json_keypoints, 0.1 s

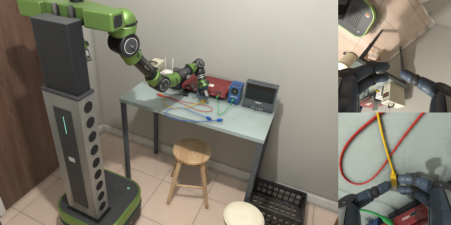R 599 -479 27, 3 -7 -100, 61 79 -4, 12, tips 0 -15 130, 12 14 131, -12 14 130. L 440 340 201, 19 -24 -95, 78 62 0, 18, tips 0 18 129, 12 -17 130, -12 -17 130. Base. Camera -1054 -1040 1003, 76 37 -53, 45 -89 2
{"right": {"points": [595.4, -470.5, 146.8, 589.2, -492.1, 27.8, 608.7, -466.6, 26.5], "thumb": [0.0, -15.2, 129.6], "index": [11.5, 14.4, 130.9], "middle": [-11.5, 13.7, 130.1]}, "left": {"points": [417.1, 368.5, 315.3, 455.2, 351.4, 201.2, 425.5, 327.7, 201.2], "thumb": [0.0, 18.1, 129.2], "index": [11.5, -16.9, 130.5], "middle": [-11.5, -16.9, 130.5]}, "base": [0.0, 0.0, 0.000]}

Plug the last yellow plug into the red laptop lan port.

{"right": {"points": [611.5, -448.7, 125.8, 592.5, -487.9, 12.8, 611.8, -462.6, 5.5], "thumb": [0.0, -15.3, 129.7], "index": [11.5, 14.2, 131.4], "middle": [-11.5, 14.0, 130.0]}, "left": {"points": [417.5, 369.0, 315.0, 455.5, 351.8, 200.9, 425.9, 328.2, 200.9], "thumb": [0.0, 18.0, 129.3], "index": [11.5, -16.7, 130.6], "middle": [-11.5, -16.7, 130.6]}, "base": [0.1, 0.0, 0.000]}
